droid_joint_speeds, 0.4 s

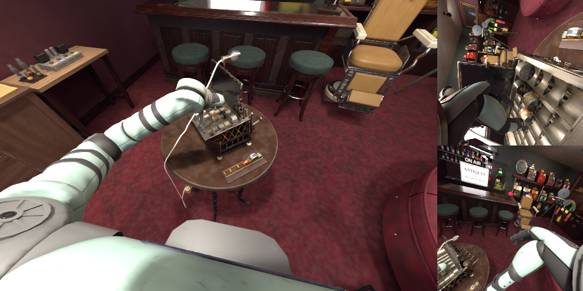R joints 153 74 -81 99 -115 128 -122, 306 -150 667, 27 40 -87, 82 -57 0, 81, tips 13 -10 103, 18 89 104, 3 90 105. L joints 47 38 -37 114 55 -93 29, 526 125 211, 47 31 -82, -65 75 -10, 16, tips 13 -20 105, 13 -59 106, 6 -37 58. Torso joints 413. Base. Head 11 52. Camera 70 15 588, 60 12 -79, 19 -98 0

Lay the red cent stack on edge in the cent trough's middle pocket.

[0.00, 0.00, 0.00, 0.00, 0.00, 0.00, 0.00, 0.00, 0.000, 0.000, 0.000, 0.000, 0.000, 0.000, 0.000, 0.000, 0.000, -0.08, -0.33, 0.02, 0.35, 0.00, -0.78, 1.05, 0.80, 0.000, 0.000, 0.000, 0.000, 0.000, 0.000, -0.002, 0.002, 0.005, 0.000, 0.000, 0.000, 0.000, 0.00, 0.00]
